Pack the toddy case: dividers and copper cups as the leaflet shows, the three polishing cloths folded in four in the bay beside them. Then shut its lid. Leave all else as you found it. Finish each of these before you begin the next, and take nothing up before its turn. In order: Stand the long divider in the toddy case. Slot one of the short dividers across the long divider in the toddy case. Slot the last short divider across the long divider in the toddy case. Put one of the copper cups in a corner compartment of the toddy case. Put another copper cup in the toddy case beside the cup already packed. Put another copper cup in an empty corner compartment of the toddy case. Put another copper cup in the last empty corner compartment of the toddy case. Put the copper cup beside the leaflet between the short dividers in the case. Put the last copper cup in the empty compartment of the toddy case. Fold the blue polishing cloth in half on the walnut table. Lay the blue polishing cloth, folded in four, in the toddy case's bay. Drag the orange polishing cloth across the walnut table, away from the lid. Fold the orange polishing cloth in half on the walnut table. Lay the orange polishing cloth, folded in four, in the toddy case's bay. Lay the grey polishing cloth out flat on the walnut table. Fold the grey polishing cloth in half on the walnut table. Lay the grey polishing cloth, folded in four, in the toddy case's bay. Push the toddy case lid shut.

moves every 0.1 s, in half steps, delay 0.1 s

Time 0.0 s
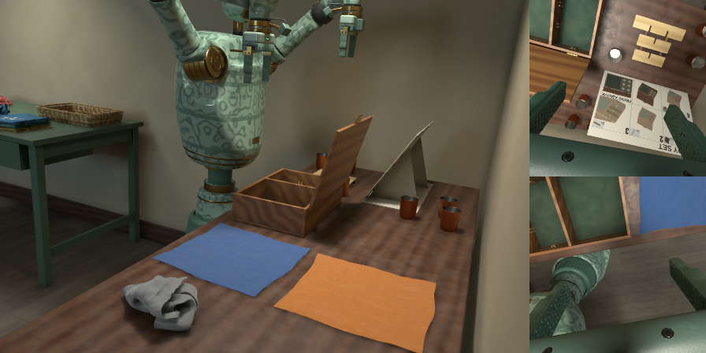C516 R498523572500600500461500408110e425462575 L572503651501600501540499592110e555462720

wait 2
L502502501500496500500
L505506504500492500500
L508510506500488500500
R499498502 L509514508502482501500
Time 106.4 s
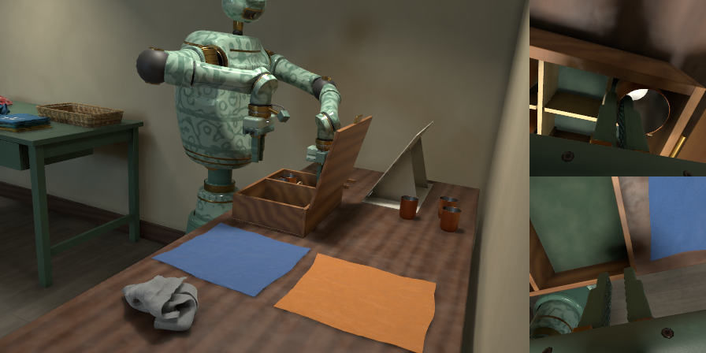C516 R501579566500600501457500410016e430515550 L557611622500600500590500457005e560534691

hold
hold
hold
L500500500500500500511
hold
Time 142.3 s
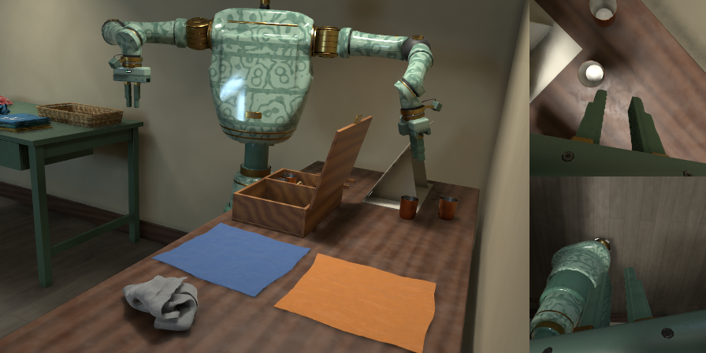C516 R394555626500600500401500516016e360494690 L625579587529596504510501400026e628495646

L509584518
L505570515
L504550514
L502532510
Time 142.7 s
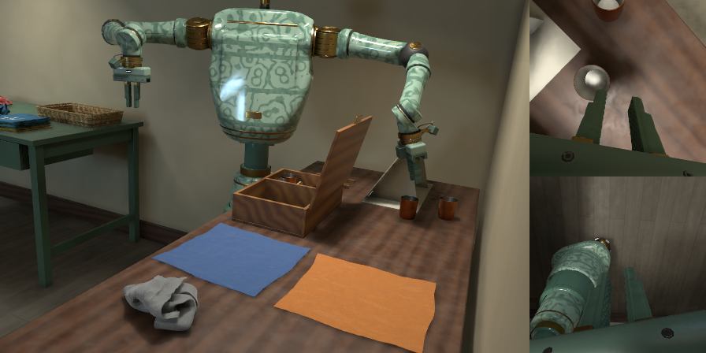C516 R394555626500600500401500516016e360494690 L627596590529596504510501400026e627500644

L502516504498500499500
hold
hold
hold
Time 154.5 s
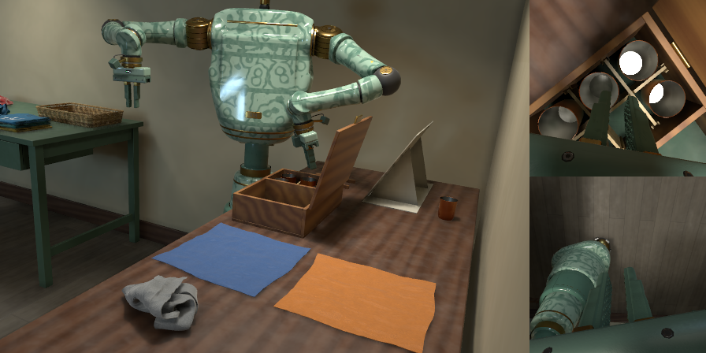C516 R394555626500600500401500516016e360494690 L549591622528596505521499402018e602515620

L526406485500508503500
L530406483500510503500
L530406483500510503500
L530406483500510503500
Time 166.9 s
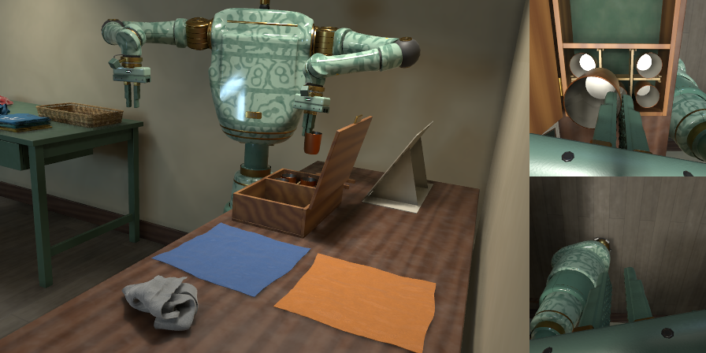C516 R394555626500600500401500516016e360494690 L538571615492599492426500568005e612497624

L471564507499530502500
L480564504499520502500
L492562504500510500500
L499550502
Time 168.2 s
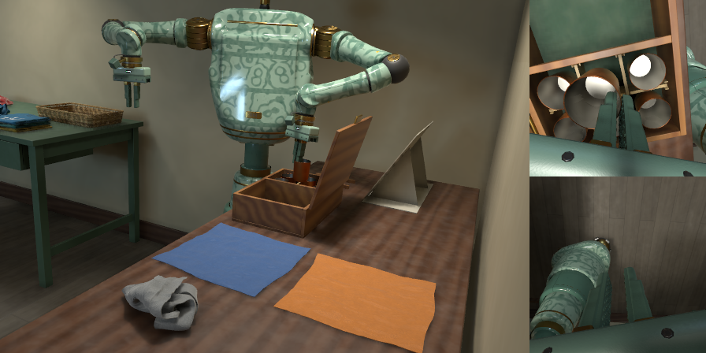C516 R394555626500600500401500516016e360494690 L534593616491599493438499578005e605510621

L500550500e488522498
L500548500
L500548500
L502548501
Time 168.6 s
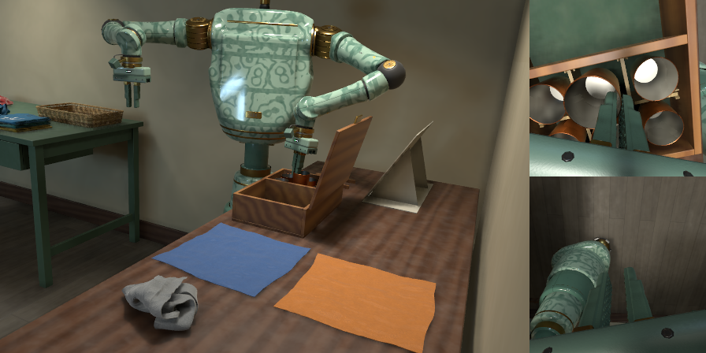C516 R394555626500600500401500516016e360494690 L534604616491599494438499579005e603515621

L502538501
L500524500
L500510500
hold
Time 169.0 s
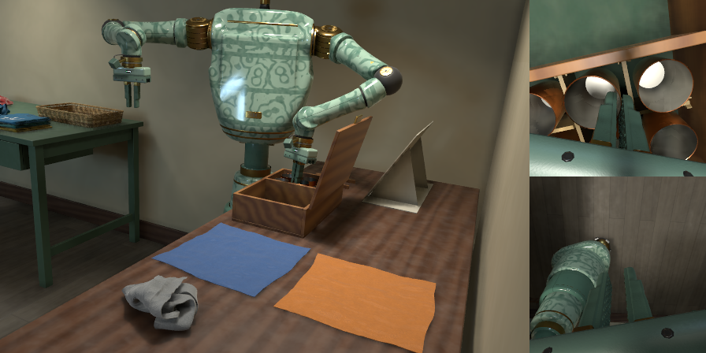C516 R394555626500600500401500516016e360494690 L534610616491599493438500579005e601518621

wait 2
L500502500
L500506500
L499508502
L499508502
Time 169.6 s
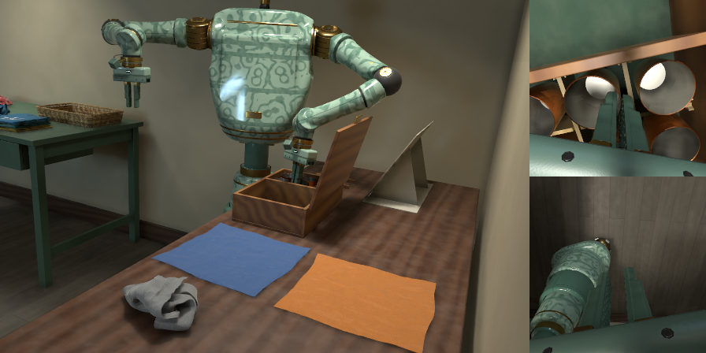C516 R394555626500600500401500516016e360494690 L534611616491599493438499579005e601519621

L502506501
L500498500
hold
L501498498
hold
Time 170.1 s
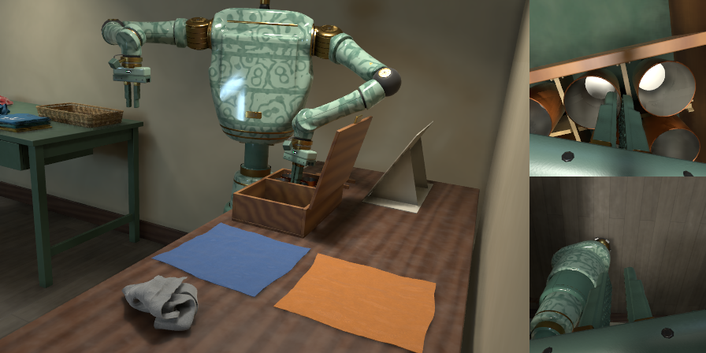C516 R394555626500600500401500516016e360494690 L534611616491599493438500579005e601519621

hold
hold
L502500501500500500512
hold
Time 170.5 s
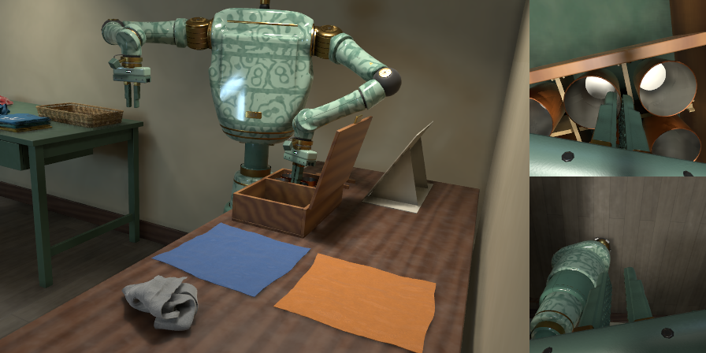C516 R394555626500600500401500516016e360494690 L534611616491599493438499579017e601519621

hold
hold
L500482500
L500462500
L500440500
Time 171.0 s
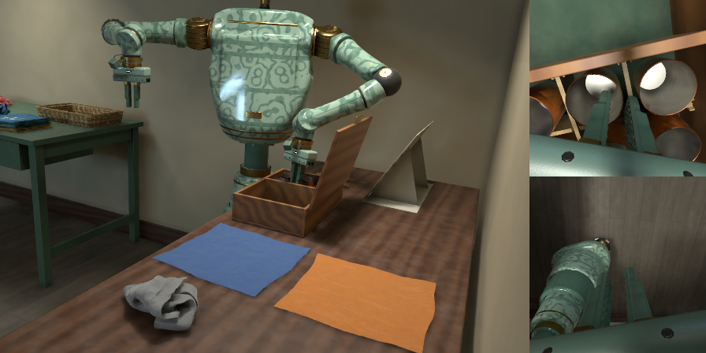C516 R394555626500600500401500516016e360494690 L534609616491599493438500579017e602517621

L500428500500498500500
L500430500500490500500
L500440500502482501503
L501456498503472500500
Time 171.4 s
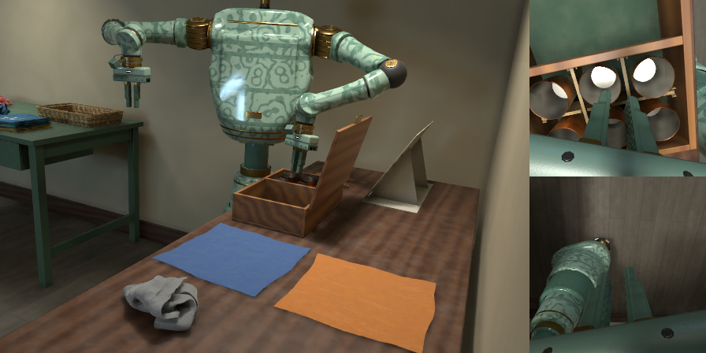C516 R394555626500600500401500516016e360494690 L534595616491599493435499576019e606511621

L501468496503466500500
L501476496503462500500
L501478496502462501500
L501478496502462501500
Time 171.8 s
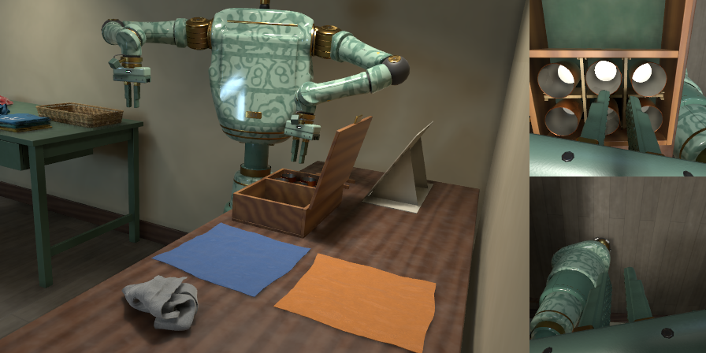C516 R394555626500600500401500516016e360494690 L534588615492599492418498557020e607510622

L503478497503464500503e501492498
L503478497503464500500e500492497
L501478496502462501500e503494500
L501476496502462501500
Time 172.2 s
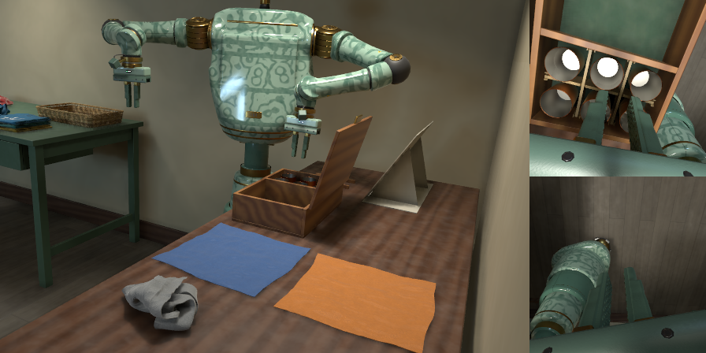C516 R394555626500600500401500516016e360494690 L534584614494600492406497533023e607509622

L501476496503462500503
L501478496503462500500
L501478496503464500500
L503476497502464501500
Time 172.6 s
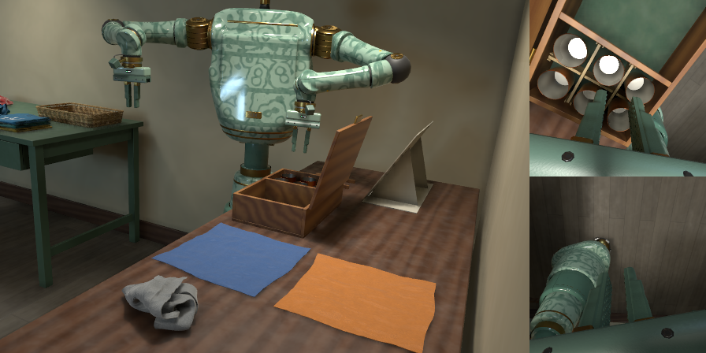C516 R394555626500600500401500516016e360494690 L535579613496600493400497506026e607508622

L503476497502462501503
L501478498503462500500
L500478497503462500500
L501478496503462500500
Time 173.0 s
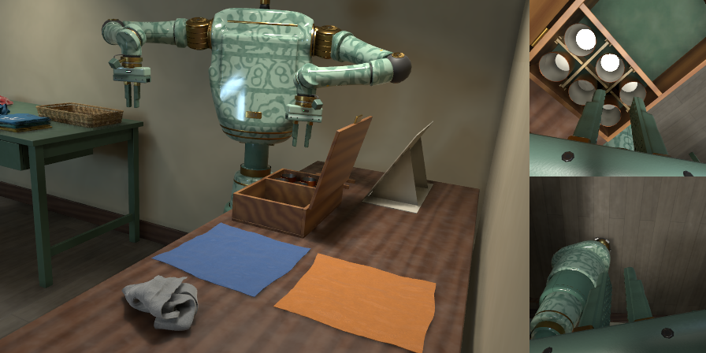C516 R394555626500600500401500516016e360494690 L535575612498600493402496479029e607508622

L501478496503464500500
L501478496502464501500
L503476497502464501504
L503476497503462500500
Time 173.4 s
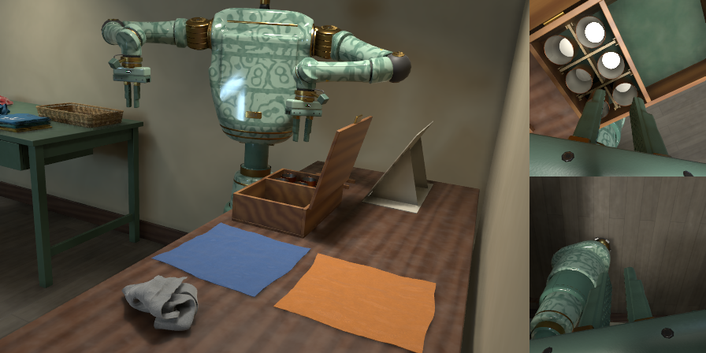C516 R394555626500600500401500516016e360494690 L535570611499600494411496454029e607507622

L500478497503462500503
L500478497502462501500
L500478497502464501500
L503478497503464500500
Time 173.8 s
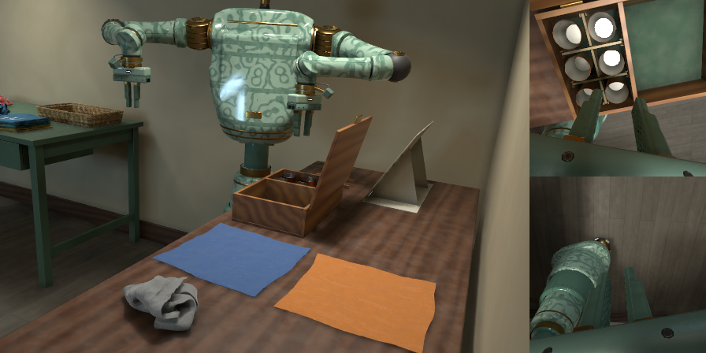C516 R394555626500600500401500516016e360494690 L535565610500600496427497431034e607507621

L503478497503462500503
L500476497503462500500
L500476497503462503500
L501476496502464501500
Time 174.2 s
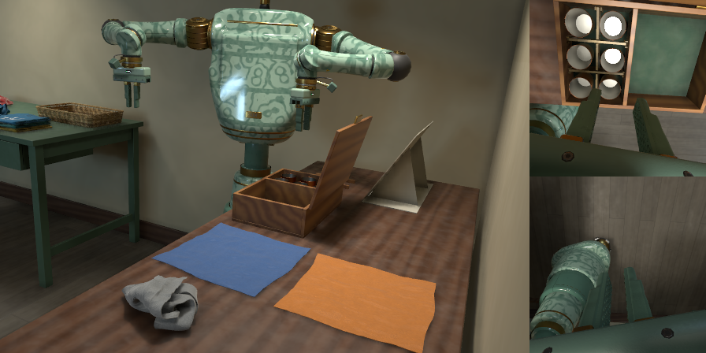C516 R394555626500600500401500516016e360494690 L535560609501600498449498414037e607506621

L503478497503464500503
L501480498503468500500
L500484497502472501500
L498488499502480501500
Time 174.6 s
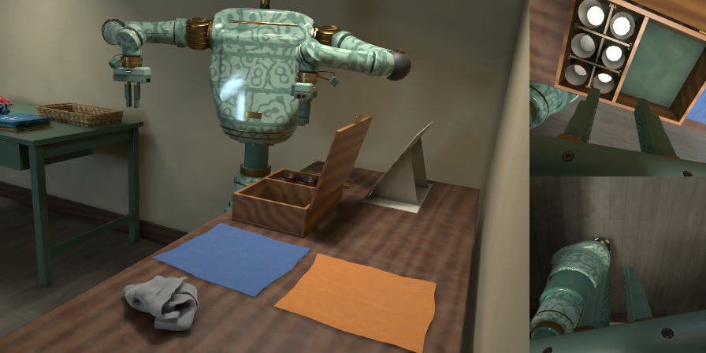C516 R394555626500600500401500516016e360494690 L536556609500600500471500404040e607506621

L500492500500486500500
L500496500
L500498500500498500500
hold
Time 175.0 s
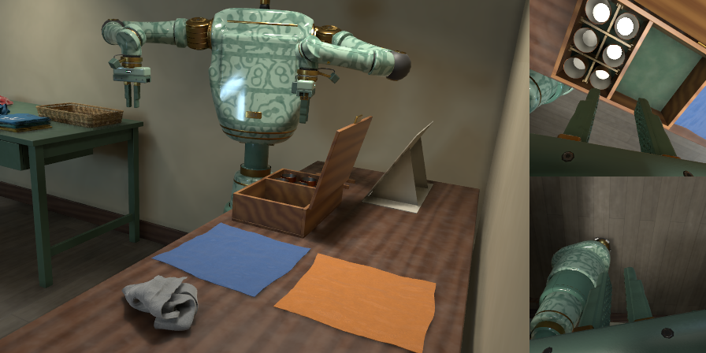C516 R394555626500600500401500516016e360494690 L535555608500600500480500402040e606506620

hold
hold
B501497503
B504492508
B507486514
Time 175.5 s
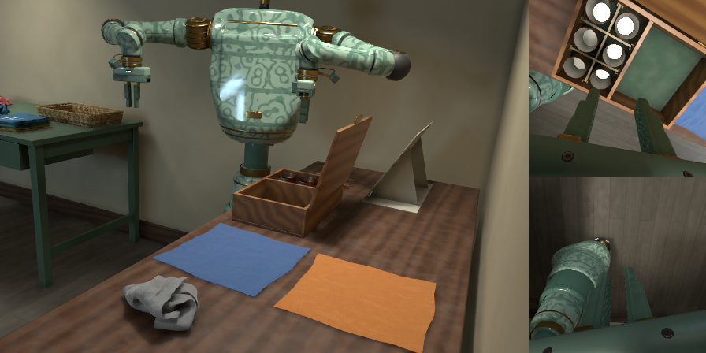C516 R394554625500600500401500515016e359494689 L535555608500600500481500402040e606506621

B509481519
B512476525
B515470531
B518465537
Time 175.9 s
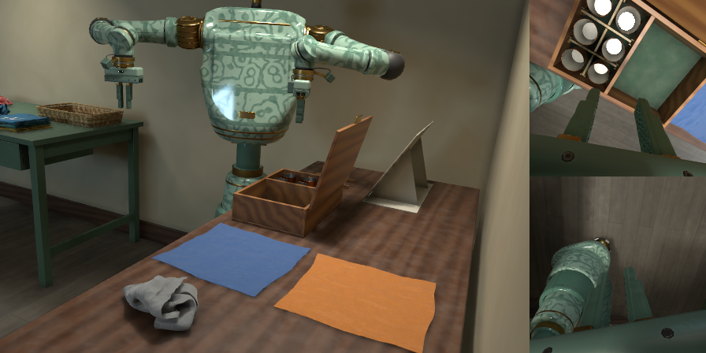C516 R389554614500600500400500508016e349494675 L531555607500600500487500401040e601506625

B520460542
B522456546
B525452550
B527448554
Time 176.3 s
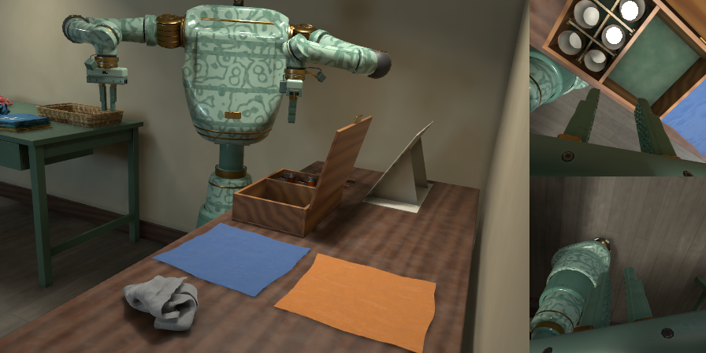C516 R382555593500600500400500495016e335494649 L523555605500600500500500400040e590506632

B529444558
B531441561
B533439564
B534437567
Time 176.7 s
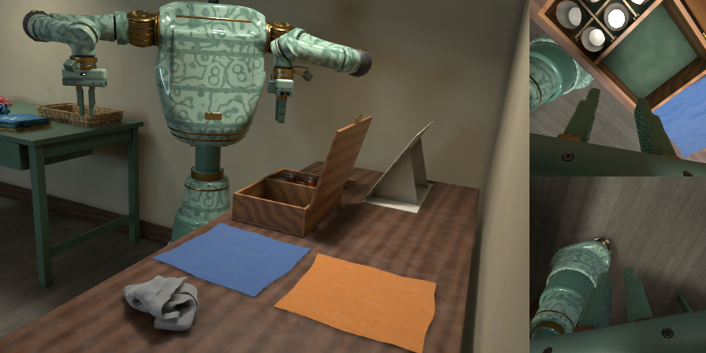C516 R376555564500600500403500478016e320494610 L513555600500600500518500402040e575506638

B535435569
B536433570
B537433571
B537432571
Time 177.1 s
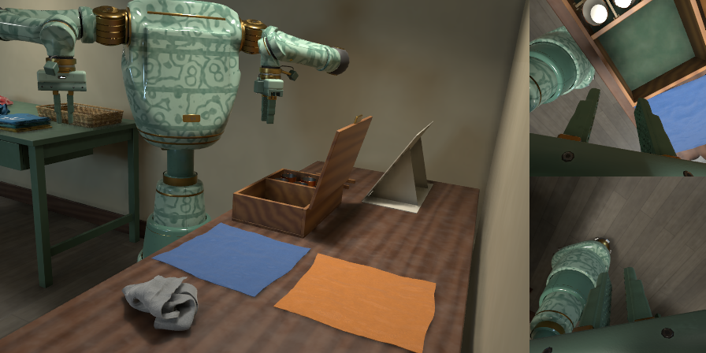C516 R376555529500600500409500458016e312494564 L504555593500600500537500407040e556506642

L503500500 B537432571
B536433571
B536434570
B535435568
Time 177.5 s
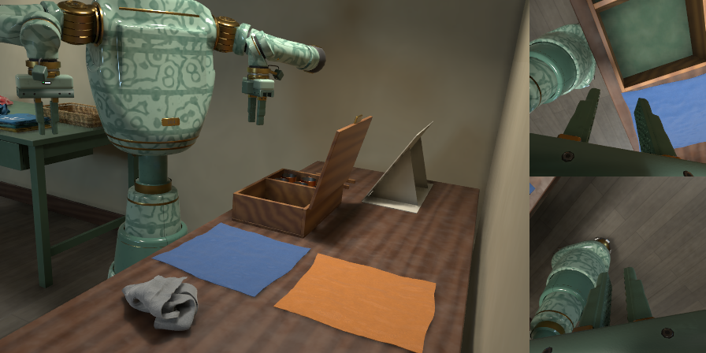C516 R384555495500600500419500441016e314494515 L496555583500600500556500417040e537506642

B534437566
B532440563
B531443560
B529446557
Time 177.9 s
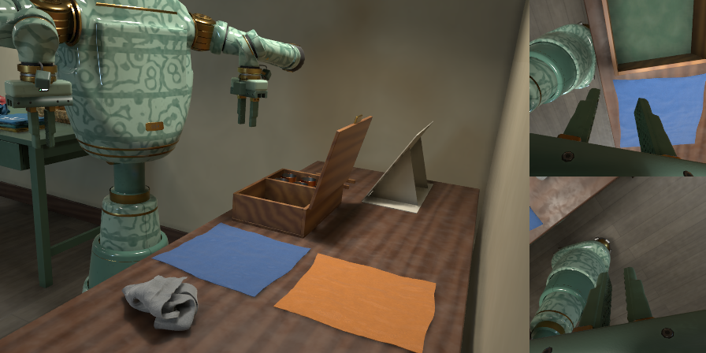C516 R397555466500600501432500427016e324494473 L490555573500600500570500428040e520506639

B527449554
B524452549
B522457545
B519462540
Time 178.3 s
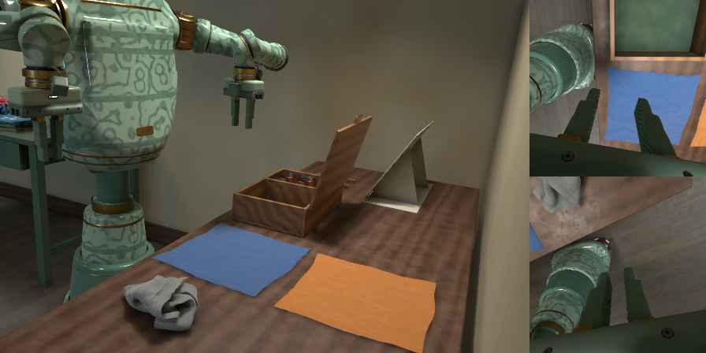C516 R410555445500600501443500418016e338494442 L487555564500600500580500439040e507506634

B517467535
B514471529
B511477524
B508482518
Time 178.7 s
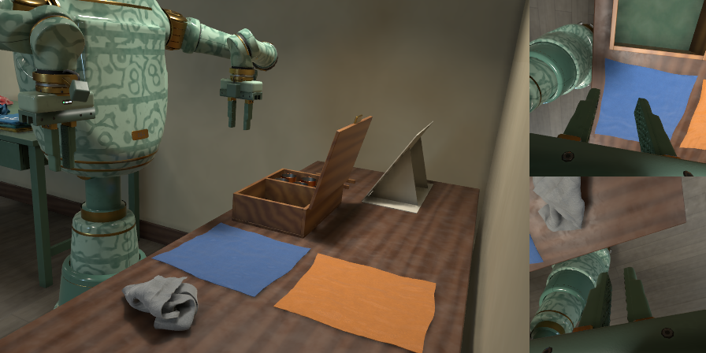C516 R420555433500600501451500413016e348494424 L486555559500600500585500447040e499506631

B506488512
B503494506
hold
hold
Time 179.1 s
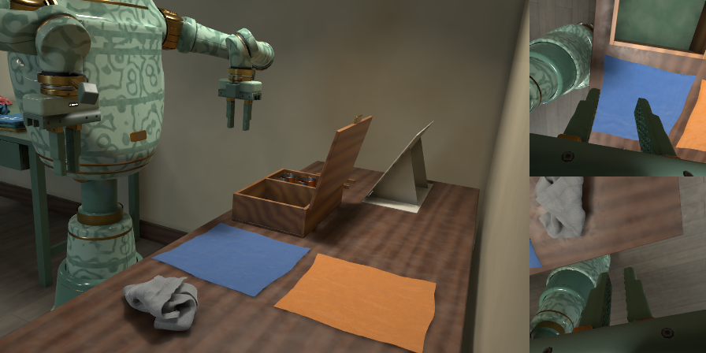C516 R423555430500600500453500412016e351494419 L486555558500600500586500449040e497506629

hold
hold
hold
hold
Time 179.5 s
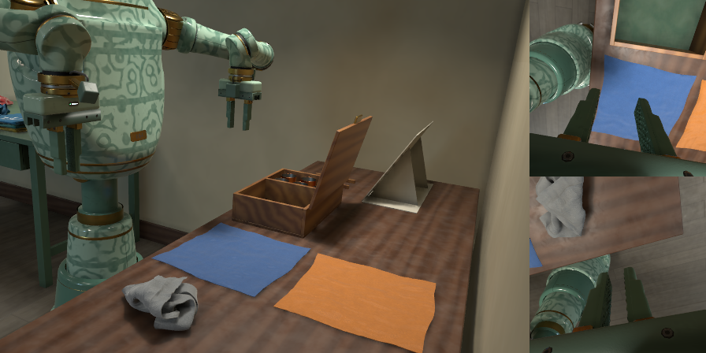C516 R423555431500600500453500412016e351494419 L486555558500600500586500449040e497506630

hold
hold
L498500499499502502500
L494502495497506503500
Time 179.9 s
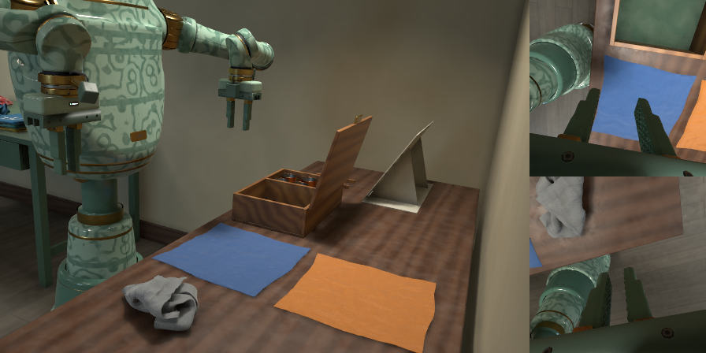C516 R423555431500600500453500412016e351494419 L486555558500600500586500448040e497506630

L487504491496510507500
L479506487492516512500e499504502
L474506481489522517500e499502502
L468506476484528518500e499506502
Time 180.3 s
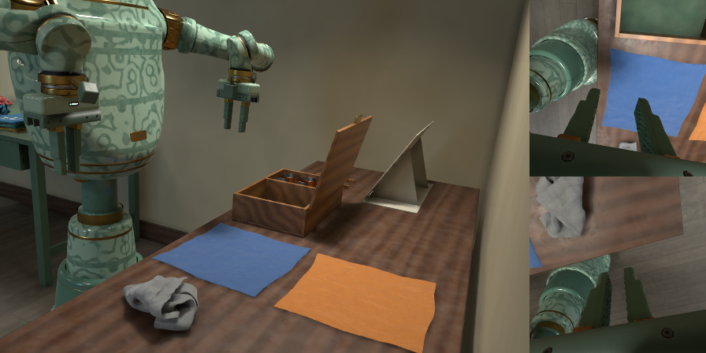C516 R423555431500600500453500412016e351494419 L482556556491600495579504439040e497507629

L459506471481530523500e497510500
L453502465475532526500e496512502
L448498459470534529500e496512502
L442492454463534531500e496514502
